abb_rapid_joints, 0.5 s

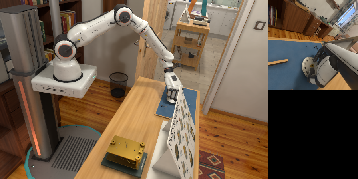R joints -24 54 81 -69 62 101, 730 148 817, 2 -4 -100, 53 -84 4, 14, tips 24 42 154, 25 91 157, 9 62 106, -14 57 94, -30 56 85. Torso joints 564. Base. Camera 521 -917 1537, -5 84 -54, 99 13 10
MoveAbsJ [-24.2,53.5,80.9,-69.0,61.8,100.9], vmax, fine, tool0;
g_MoveTo 13.7;
Set_thumb [24.4,41.7,154.4];
Set_index [24.7,91.3,156.6];
Set_middle [8.6,62.1,105.6];
Set_ring [-14.0,57.3,94.0];
Set_little [-30.4,55.7,84.6];
Set_torso [563.6];
Set_base [0.0,0.0,0.0];

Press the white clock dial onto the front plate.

MoveAbsJ [-24.2,53.5,80.9,-69.0,61.7,101.0], vmax, fine, tool0;
g_MoveTo 5.2;
Set_thumb [24.4,47.7,154.4];
Set_index [25.7,84.0,156.9];
Set_middle [8.5,62.3,105.3];
Set_ring [-14.1,57.0,93.3];
Set_little [-30.1,55.8,84.9];
